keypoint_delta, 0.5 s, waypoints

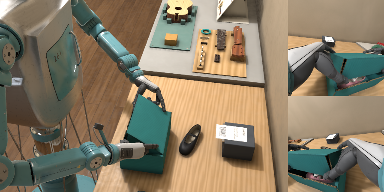R -17 904 871, 22 56 80, 97 -5 -24, 68, tips 16 -9 122, 16 106 123, 7 43 74. L 17 904 1059, -8 57 -82, -99 5 12, 69, tips 15 9 122, 16 -107 123, 6 -44 74. Base. Camera 1801, 0 62 78, 100 0 0

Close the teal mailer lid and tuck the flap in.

R496504501519502495488500501t500500500i498485503m500500499 L496504500519502499488499503t501499501i498508502m500500499 B500500500
